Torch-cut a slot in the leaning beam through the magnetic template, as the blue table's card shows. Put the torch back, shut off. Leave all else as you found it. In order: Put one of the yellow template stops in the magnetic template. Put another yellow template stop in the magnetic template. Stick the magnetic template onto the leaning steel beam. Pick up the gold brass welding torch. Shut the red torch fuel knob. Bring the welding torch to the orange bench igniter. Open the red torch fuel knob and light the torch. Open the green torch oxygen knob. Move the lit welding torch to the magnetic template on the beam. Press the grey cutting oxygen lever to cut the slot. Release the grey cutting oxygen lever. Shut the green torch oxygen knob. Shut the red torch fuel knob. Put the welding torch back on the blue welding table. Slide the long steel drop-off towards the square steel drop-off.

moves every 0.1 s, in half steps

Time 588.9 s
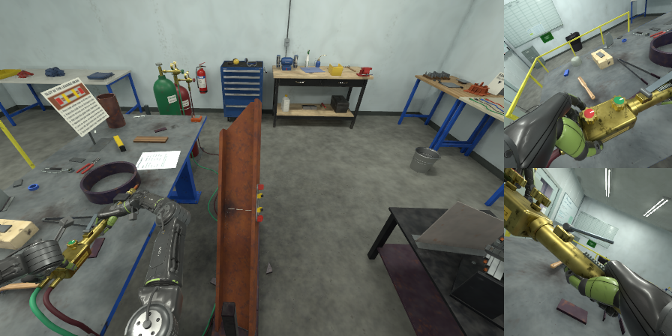C538 R338700390452581466417446488000t576558600i520534582m506528574r492525572l481526574e432647365 L345672337500596526600501495038t518488625i517414625m507455563r490457556l478458551e327610261

Lt491465491
hold
R502484502491502497500
hold
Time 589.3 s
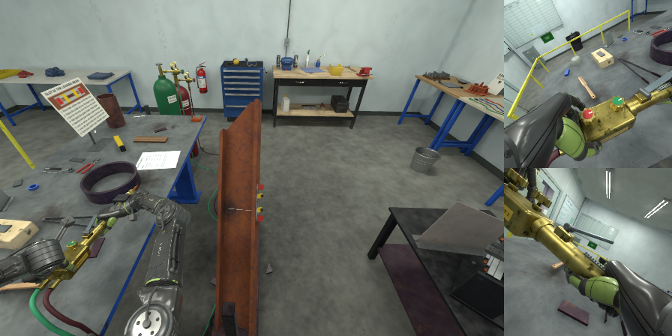C538 R338700389452581465417445487000t576559600i520534583m506528574r492524572l481526574e432648365 L345673337500597525600501495038t516488625i516413625m507455563r490457556l478458551e328611262

hold
hold
hold
L497494496502502500500
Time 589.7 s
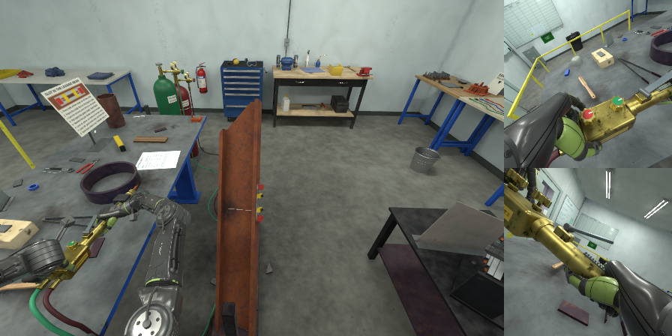C538 R338700389452581465417445487000t576559600i520534583m506528574r492524572l481526574e433648365 L345673337500597525600502495038t516488625i516413625m507455563r490457556l478458551e328611262

hold
hold
Lt495465491
L499494494
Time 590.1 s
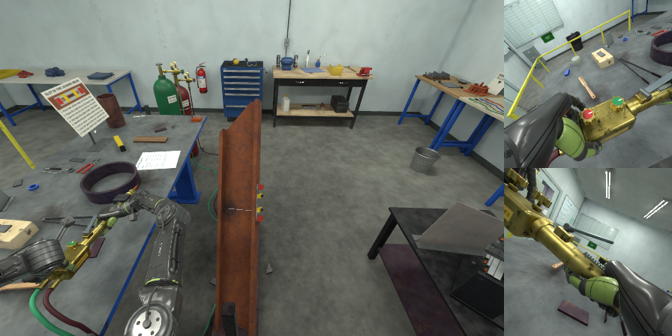C538 R338700389452581465417445487000t576559600i520534583m506528574r492524572l481526574e432648365 L345673337500597525600502496038t516488625i516413625m507455563r490457556l478458551e328611262

hold
hold
hold
R506502501491504495500 L497510494502504500500e484522504
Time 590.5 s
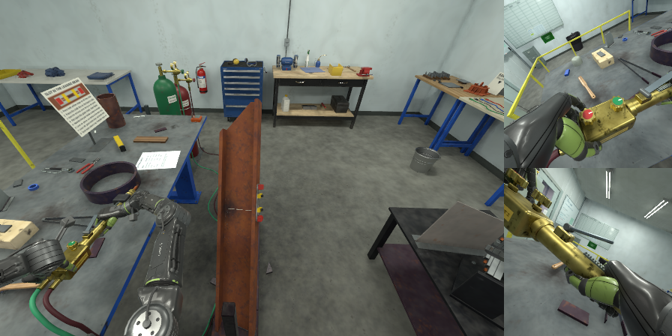C538 R338700389452580465417445487000t576559600i520534583m506528574r492524572l481526574e432648365 L345673337500597525600502496038t516488625i516413625m507455563r490457556l478458551e328611262

R510520498 L495528495502506498500e473544508
R512534496489506494500 L493540497499508496500e469554509
R512536496491506493500 L493542497499508496500e471556507
R511536494491504493500 L493544497e475558508
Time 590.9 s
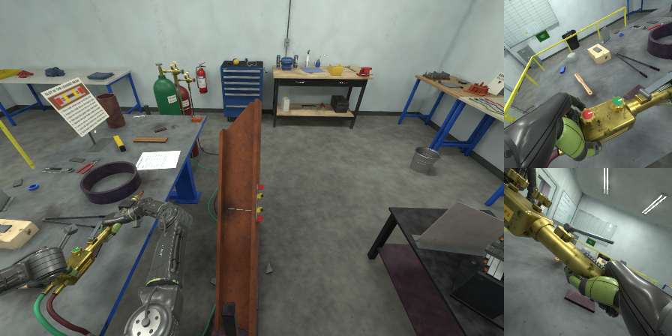C538 R340711389452581466416447491000t576559600i520534583m506528574r492524572l481526574e434652365 L345683337503597524600499492038t515488625i515414625m507455563r490457556l478458551e322620263

R509534495491504495500 L495544497502506498500e477562508
R505530495493502495500 L497542496e481560507
R505530493493500495500 L499540496e485558506
R503522493 L499532496e491546505
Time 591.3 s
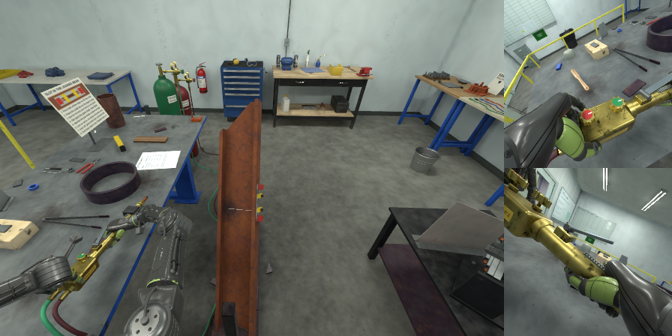C538 R341720389453581466415448493000t575559600i520534583m506528574r492524572l481526574e432658365 L344692337504597525600498491038t514488624i515414625m507455563r490457556l478458551e318633265

R503514493 L499524496e495538505
R503500493 L499512496t497465492e496518501
hold
L501496496502504500500
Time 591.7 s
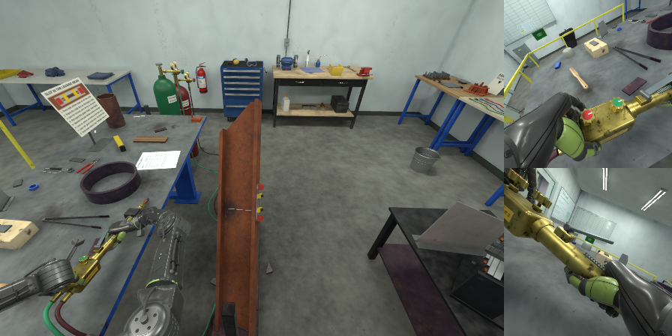C538 R341723389452581466415448494000t575559600i520534583m506528574r492524572l481526574e431661364 L344695337504597525600499491039t514488625i515414625m507455563r490457556l478458551e318637265

hold
hold
R501490496 L499500496
R501494496 L501504496t498464491e498520502
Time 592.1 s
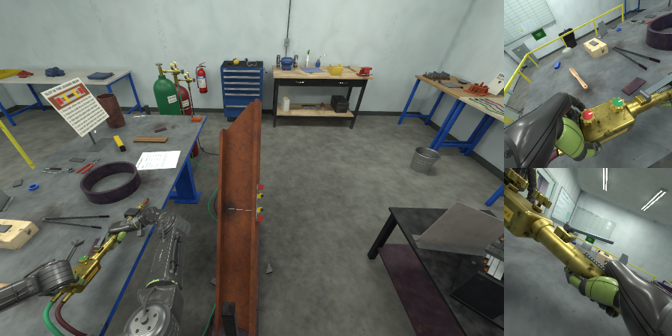C538 R341724389452581466415448493000t575559600i520534583m506528574r492524572l481526574e431661364 L344695337504597525600499490039t514488625i515414625m507455563r490457556l478458551e317637265

R503496493 L501508496e496532503
R503496493 L501508496e496528501
R503496493 L501506496
R503496493 L501506496
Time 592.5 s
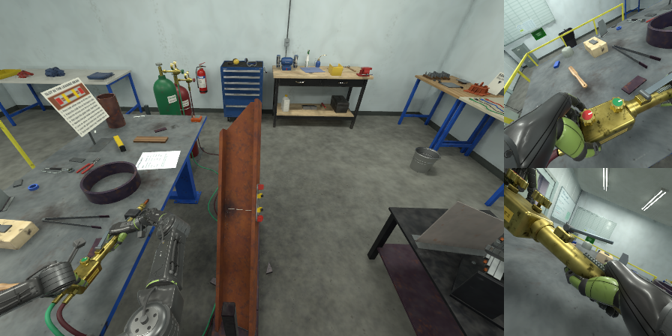C538 R341725389452581466415447493000t576559600i520534583m506528574r492524572l481526573e430662364 L344697337504597525600498490039t514488625i515414625m507455563r490457556l478458551e317642265

R503484495492498499500 L501492496
R503482493491500497500 L501490496
hold
Lt499464492
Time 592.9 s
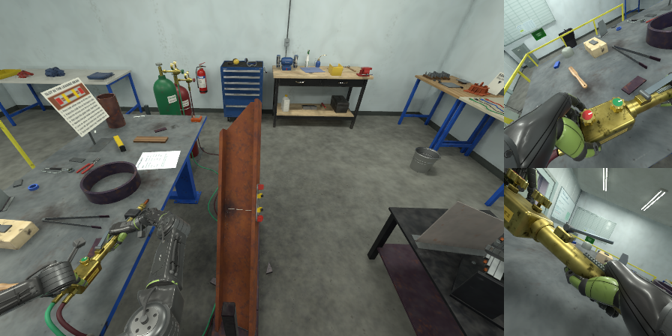C538 R341725389452581466415447494000t575559600i520534583m506528574r492524572l481526573e430662364 L344697337504597525600499490039t514488625i515414625m507455563r490457556l478458551e317642265

hold
hold
R503486493495500495500t515485497i500500505m500502509r500503509l501505509
Rt521469494i501504508m501503510r499503510l500505509
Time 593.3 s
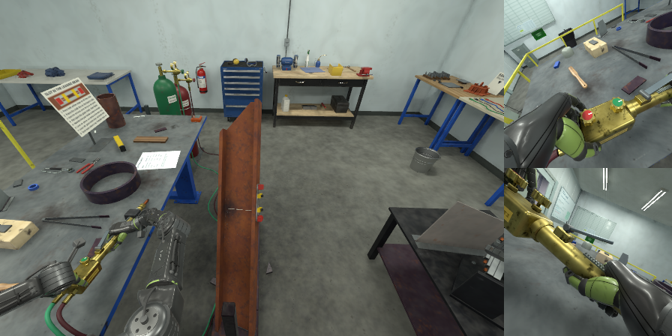C538 R341725389452581466415448494000t582552601i520534586m506528578r492525577l481527578e430662364 L344697337504597525600499490039t514488625i515414625m507455563r490457556l478458551e317642265

Rt522472490i501505509m500503510r498503510l498505509
Rt520475481i501506509m500505510r498505510l498506508
R501504494508500497500t519471475i500507509m499505511r498505510l499507508
Rt515473476i500508508m499506510r498506510l499507508
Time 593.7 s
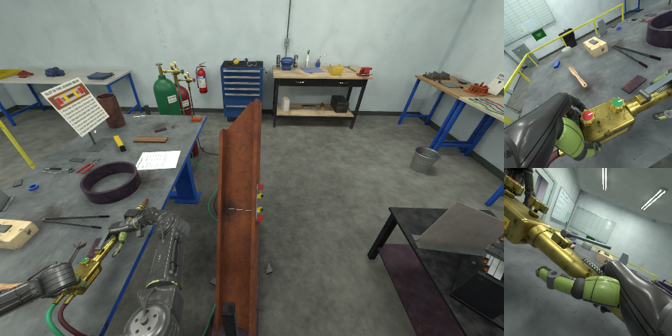C538 R340724388453582466415448494007t609516578i521542597m505534593r489531590l478535589e430661364 L344698337504597525600499490039t514489625i515414625m507455563r490457556l478458551e317642266

Rt511483479i499508508m499507510r499507510l498507507
Rt504491489i500509508m500508510r500508509l498507507
Rt501498497i500509507m500508509r501508509l498508507
Rt499500502i500510506m500509509r501509508l499508506
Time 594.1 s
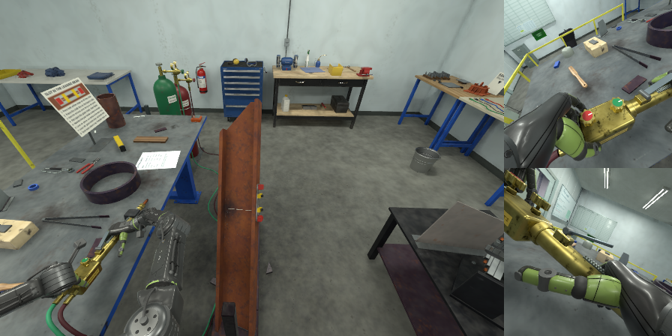C538 R341725388454582467414449493029t616503564i521553607m505543604r490540602l474542598e430661364 L344698337504597525600499490039t514489625i514414625m507455563r490457556l478458551e317643266

Rt499502503i500511506m500510508r500510508l502509505
Ri500511505m500510508r499510508l503511505
Rt500502502i500509505m500511508r500511507l503512505
Ri500507504m500511507r500511506l503512504 Lt500464491
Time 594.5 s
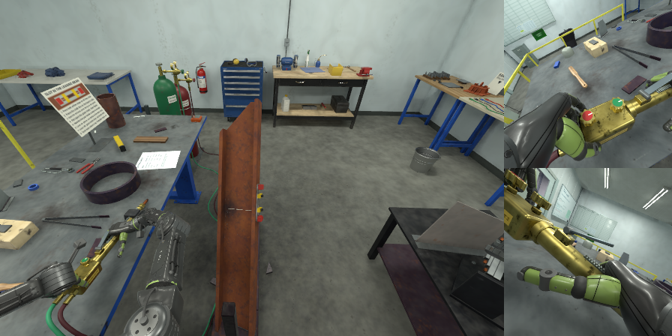C538 R341725388454582467414449493040t615505567i521565614m505556615r489553612l474555604e430661364 L344698337504597525600499490039t514489625i514414625m507455563r490457556l478458551e317642266

R501496494m500512506r500512506l502512503
Ri500504503m500513506r500512505l502513502
R501496494i500503503m499513505r499513504l501513502
Ri500503503m499513504r499513504l501513501
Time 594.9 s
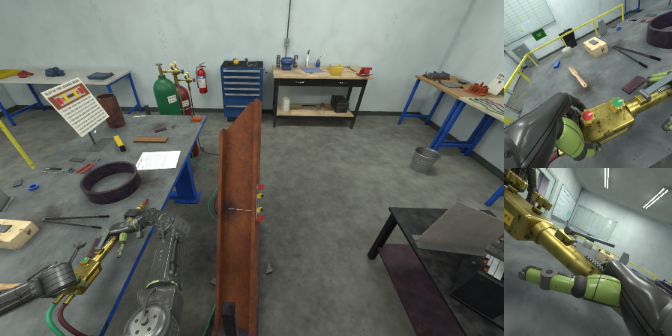C538 R341725388454582467414449493050t615506567i521571618m505571622r489568618l473571608e430661364 L344698337504597525600499490039t514489625i514414625m507455563r490457556l478458551e317642266

Ri500503502m499514503r499514503l501510500
Ri500504502m500514502r500514502l501508500
R501488496i500504502m500514501r500514501l501506500 L501496494502502498500
R501472496i500504502m500515500r500514500l501504500 L503508491504502499500
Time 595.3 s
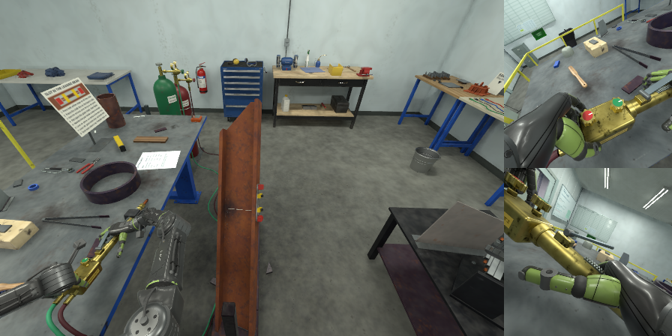C538 R341724388454582467414449493061t615506567i521575620m504589625r488586621l473582608e431661364 L344699337504596526600499491039t514489625i514414625m507455563r490457556l478458551e317643266

R501458496i500503502m500513500r499511500l500504500 L502518488506504501500
R501454496i500503502r499509500l500504500 L504522487508504501500
R501454496i500504502r500506501l500504500 L502524488510502498500
R501452496i500504501r500505501l500504500 L502518486510502498500
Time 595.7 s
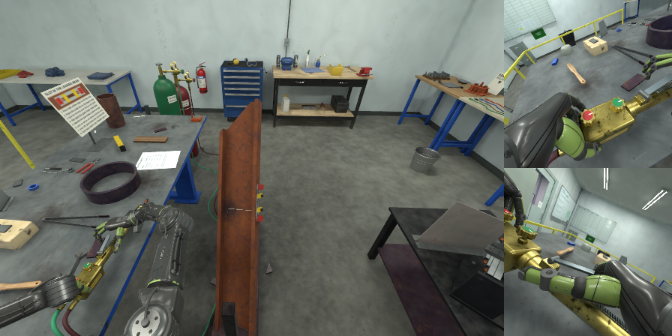C538 R341715388454582467414449493068t615506567i521580623m504599625r488597621l472587608e434655365 L344706335503595532600500491039t514489625i514414625m507455563r490457556l478458551e315647265

R501452496i500504501r500504501l500504500 L500516486510502498500
R501452496i500504501l500504500 L500522486510504498500e493516495
R501454496r500501500l500505499 L500526486510504498500e495516495
R501452494i500503501l499507498 L500526486510502498500e497520496
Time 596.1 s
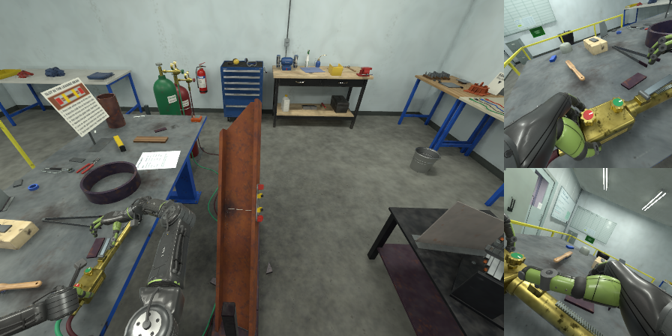C538 R341705388454582467414449493070t615506567i521584624m504599625r487600622l472593608e436649366 L344712334503592539600500490039t515488625i515414625m507455563r490457556l478458551e313651263

R501454496i500503501l499508497 L500524488508502499500e500522498
R501456496i500503501 L500522490508504499500e497522494
R501458496i500504501e506488499 L500516490508504499500e497520494
R501466496i500504501 L499512492506502499500e499520496
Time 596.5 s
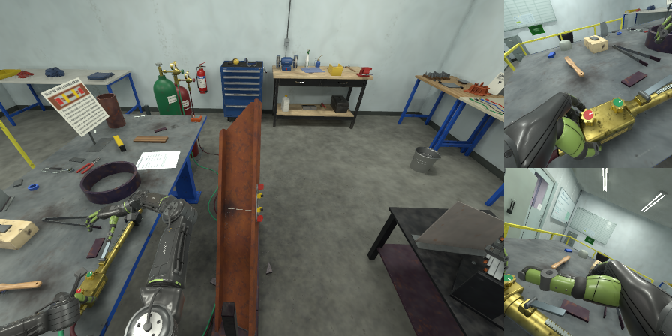C538 R341697388454583467414449493073t615506567i521589625m504599625r488600622l471599605e439644366 L344718333504590544600500490039t515488625i515414625m507455563r490457556l478458551e312656262

R501482496500502500500i500504500 L501508492504502499500
R499486496i500504500
Ri500505500
Ri500503500
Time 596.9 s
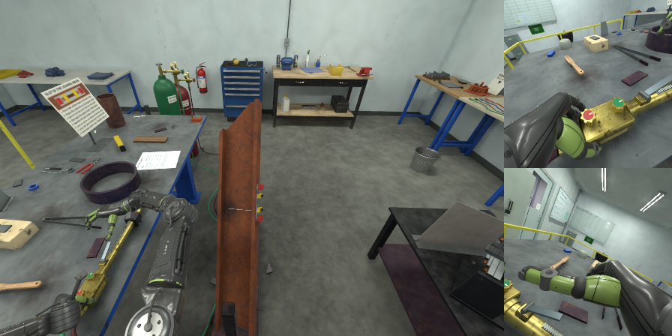C538 R341695388454582468414449494076t615506567i521595626m504599625r488600622l471600605e440643366 L345719332504589545600500491039t515488625i515414625m507455563r490457556l478458551e312658261

Ri500503500
Ri500503500 L499494496
L499498496e502512500
Ri500503500 L501502494t501464491e501526496
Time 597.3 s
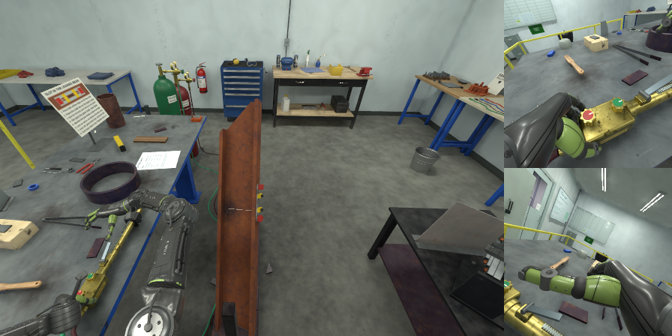C538 R341695388454582467414449493077t615506567i521598626m504599625r488600622l471600605e440644366 L344720332504589545600501491039t515488625i515414625m507455563r490457556l478458551e312659261

Ri500502500 L501504496502504502500
L499504496
L499506496
L499504496
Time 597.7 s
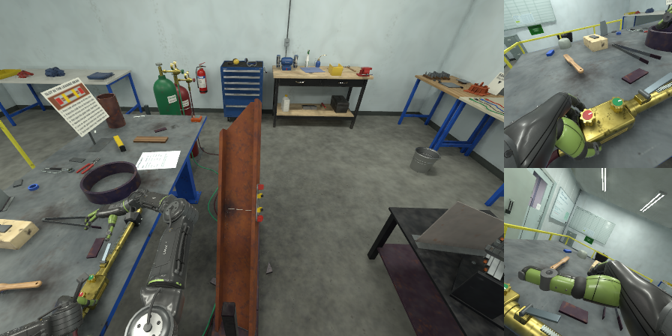C538 R341695388454582468414449493078t615506567i521600625m504599625r488600622l471600605e440644366 L344722332504589546599501490039t515488625i515414625m507455563r490457556l478458551e312663260

L499504496502502502500e504522497
L499508496
L499492496e500498500
L500492498e505494505
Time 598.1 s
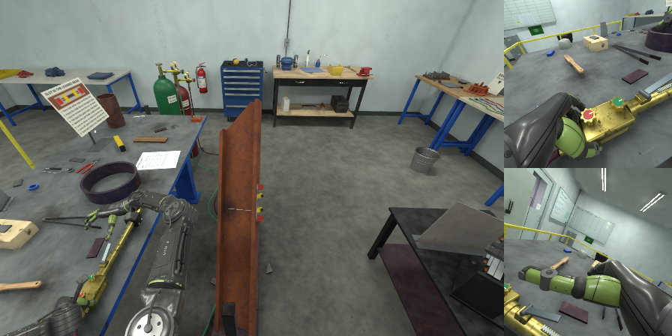C538 R341695388454582467414449494078t615506567i521600625m504599625r488600622l471600605e440644366 L344722332503589546599502490039t516489625i515414625m507455563r490457556l478458551e312665259

L500494500500502500500e505496505
Le503498504
L501494496
hold
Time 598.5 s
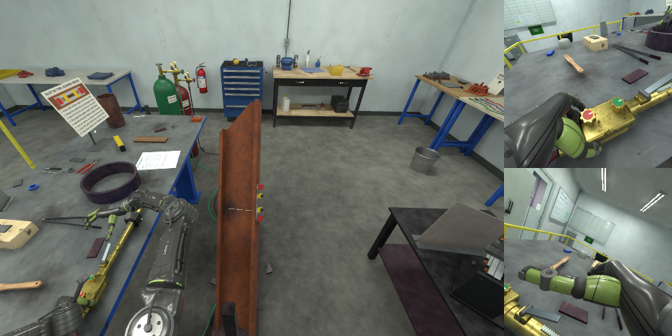C538 R341695388454582467414449493078t615506567i521600625m504599625r488600622l471600605e440644366 L344722332503589546599502490039t516489625i515414625m507455563r490457556l478458551e312664259

hold
L502496498t499471494i503529495
L502504498500498502500t499489499i501511500
Lt500501500i500499500
L500504498t500503500i500497500
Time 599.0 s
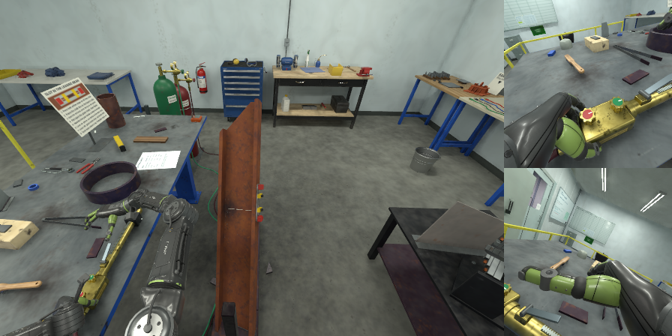C538 R341695388454582468414449493078t615506567i521600625m504599625r488600622l471600605e440644366 L345722332502588547600502491041t515490625i514412625m507455563r490457556l478458551e313665260

Lt500505500i500496500
Lt500515499i500489500m500500502r500502503l500501501
Lt500512499i501491500m500501509r500502506l501502505
R501494496 L499496494t500507500i501498500m500501508r500501505l500502504
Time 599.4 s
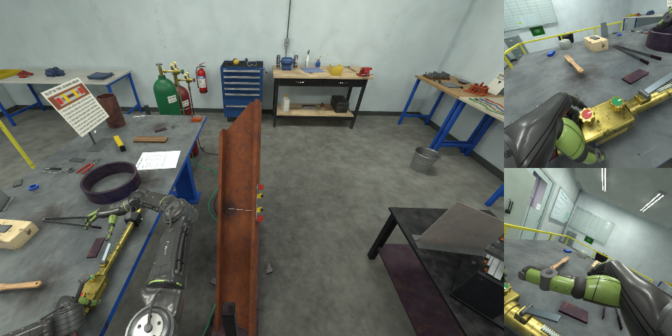C538 R341695388454582467414449494078t615506567i521600625m504599625r488600622l471600605e439644366 L345723333502589546600503491057t515501624i514402625m507456565r490459558l478459552e313665260

R508486489 L498478484m500500508r500500503l501502506
R515476481 L498452474t500498500m500500508r500500502l500500503
R522466474 L499428466t500498500m500500505r500500502l500499503e480460487
R528460471 L499414464m500500502r500500502l500500502e480448487
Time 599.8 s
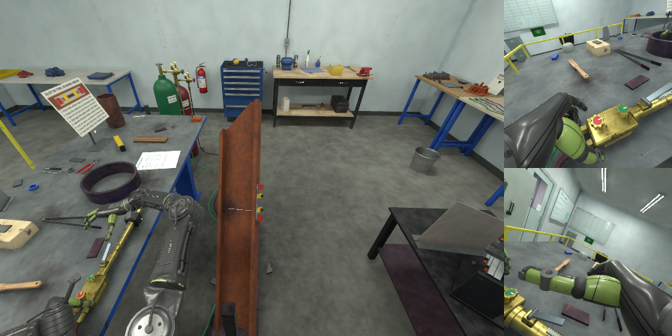C538 R344690384454582468414449493078t615506567i521600625m504599625r488600622l471600605e445640365 L344711327502588547600502491055t515501624i515406625m507457576r490459563l478460558e310660258

R528462471 L497410470r500500502e484450488
R524464474e538494496 L499416480r500500502e487456494
R521468479 L498428488r500500502l501500501e493462495
R519474481 L499438492l501500501
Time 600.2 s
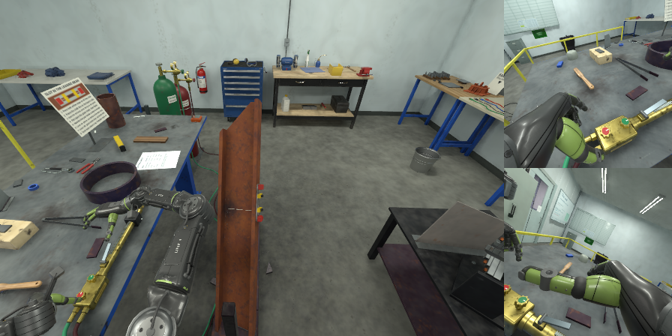C538 R350683380454583468414449493078t615506567i521600625m504599625r488600622l471600605e454637364 L344694324502589546600502491055t515501624i515406625m507457575r490459565l478461559e307650256

R515476481 L499450492r500501501
R512480484 L501462492
L499478494
R501494494
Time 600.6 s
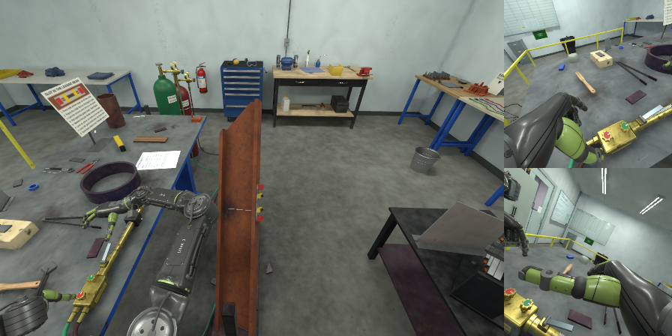C538 R352680378454583468414449493078t615506567i521600625m504599625r488600622l471600605e458636363 L344688323502589546600502491055t515501624i515406625m507457575r490460566l479461560e306646255

L500498498
hold
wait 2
L499498496
L497500494
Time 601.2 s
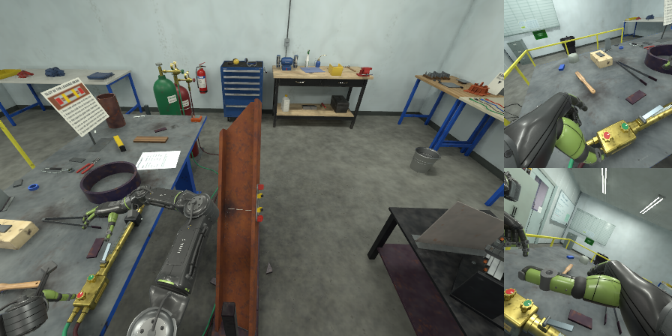C538 R352680378454583468414449493078t615506567i521600625m504599625r488600622l471600605e458636363 L344688323502589546600502491055t515501624i515406625m507457575r490460566l479461560e306646255

hold
hold
hold
B499500500
B496498499
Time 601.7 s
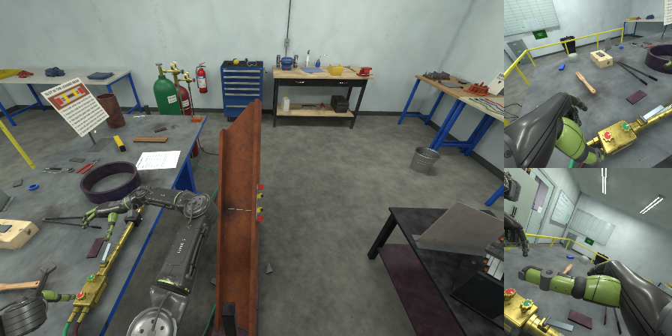C538 R352680378454583468414449493078t615506567i521600625m504599625r488600622l471600605e458636363 L343688323502589546600502491055t515501624i515406625m507457575r490460566l479461560e306647255

B491495498
B485492496
B479489494
B474486493
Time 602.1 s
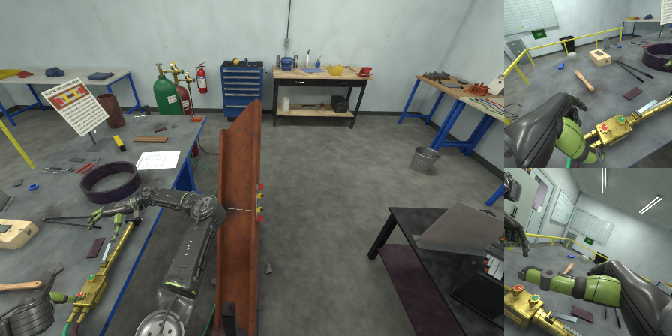C538 R357680377454583468414449494078t615506567i521600625m504599625r488600622l471600605e467636361 L349688322503589546599502490055t515501624i515406625m507457575r490460566l479461560e313646254

B469484492
B464482491
B459479490
B456476489
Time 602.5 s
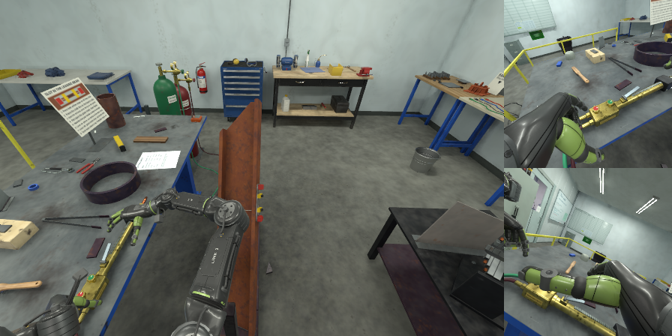C538 R377680374453583469414449496078t615506567i521600625m504599625r488600622l471600605e486636355 L367688319504589546599502488055t515501624i515406625m507457575r490460566l479461560e330646252

B451474487
R504498497 B448473486
B445471486
B442470485
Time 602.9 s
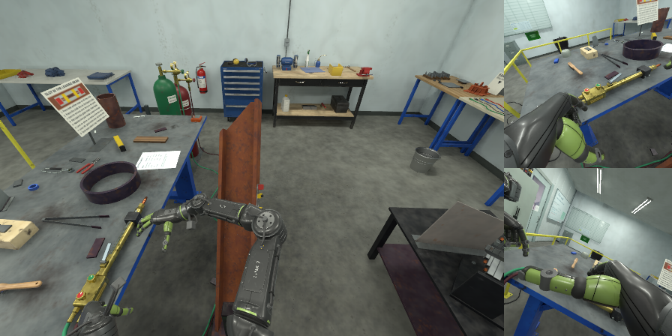C538 R410680368451583471414449500078t615506567i521600625m504599625r488600622l471600605e515636345 L397688314506589546599502483055t515501624i515406625m507457575r490460566l479461560e355646249

B439469484
B438468484
B436467484
B435467484
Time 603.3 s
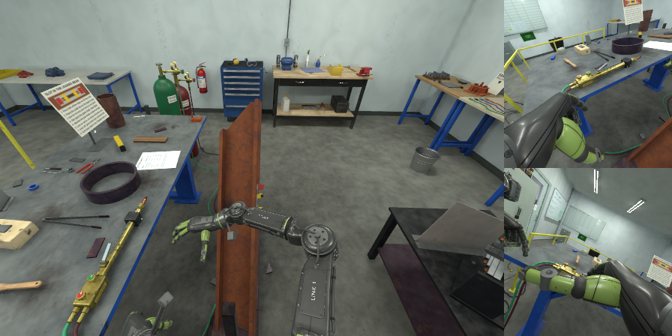C538 R445680359450583474414449504078t615506567i521600625m504599625r488600622l471600605e549636331 L430688306508589546598502478055t515501624i515406625m507457575r490460566l479461560e385647243

B435467483
B434466483
B434466483
B436467484
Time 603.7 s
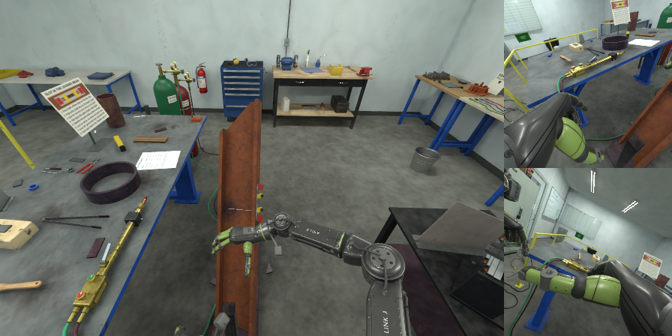C538 R477680350449583476414449508078t615506567i521600625m504599625r488600622l471600605e584636316 L460688297510589545597502474055t515501624i515406625m507457575r490460566l479461560e415647236

B438468484
B440469484
B441470485
B445471486
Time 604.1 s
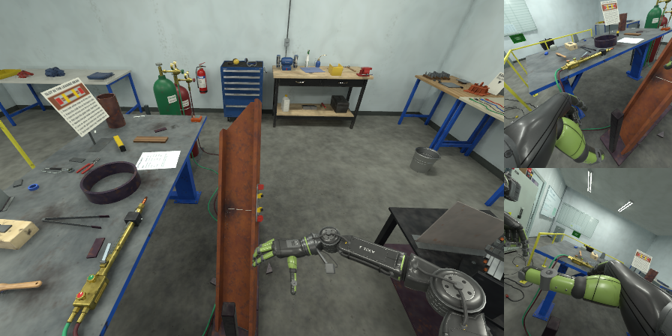C538 R516680337448583479415449512078t615506567i521600625m504599625r488600622l471600605e616636299 L495688285512589545595502469055t515501624i515406625m507457575r490460566l479461560e444647227

B448473487
B452475487
B456477488
B460479490
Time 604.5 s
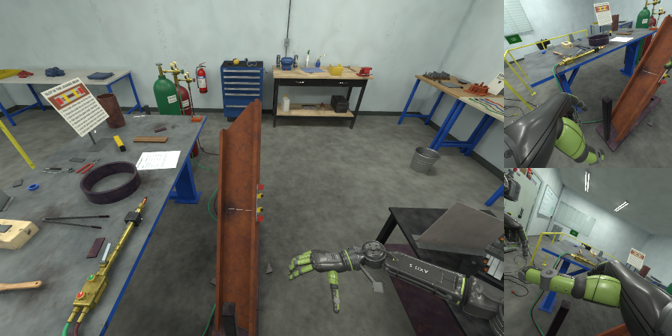C538 R540680328447583481415449515078t615506567i521600625m504599625r488600622l471600605e641636285 L518688277514589544594502466055t515501624i515406625m507457575r490460566l479461560e466647220

B464482491
B469484492
B475486493
B480489495
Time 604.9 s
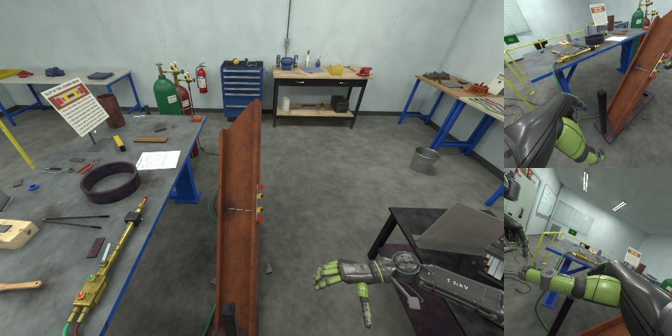C538 R558680320446583482416449518078t615506567i521600625m504599625r488600622l471600605e657636275 L535688269515589544593502463055t515501624i515406625m507457575r490460566l479461560e481647214

B485493497
B491496498
R495496497500500500500
B501498500
